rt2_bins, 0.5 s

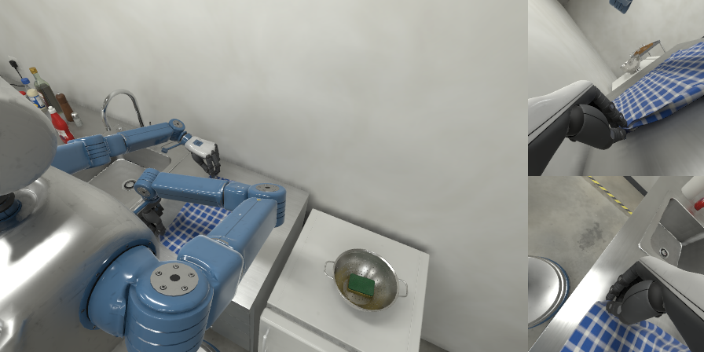R 423 214 109, 1 -41 -91, 0 91 -41, 0, tips 26 58 176, 35 77 179, 9 68 175, -14 60 81, -31 59 73. L 807 211 104, -1 -43 -90, 0 90 -43, 0, tips 22 -51 178, 36 -69 178, 12 -71 179, -14 -61 79, -31 -59 72. Camera -10 -437 1149, 63 29 -72, 45 -89 3

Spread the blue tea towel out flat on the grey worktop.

0 128 128 128 128 128 128 201 127 110 132 128 140 129 128 141 130 128 128 132 128 127 131 128 128 128 128 128 128 255 128 128 128 128 128 128 128 128 128 128 128 128 128 128 128
